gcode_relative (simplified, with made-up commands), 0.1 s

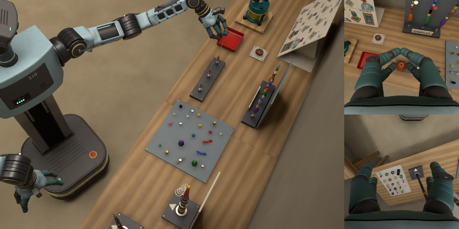R 500 -172 1132, 0 0 -100, 0 100 0, 112, tips 19 -66 131, 19 66 131, -19 66 131, -19 -66 131. L 362 827 1033, 62 35 -71, 49 -87 0, 0, tips 19 4 131, 19 -9 130, -19 -18 131, -19 17 131. Base. Camera 966 -86 2239, -32 34 -88, 66 75 5

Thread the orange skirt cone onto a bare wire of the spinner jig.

T2 G91 G1 X4.3 Y2.0 Z-0.6
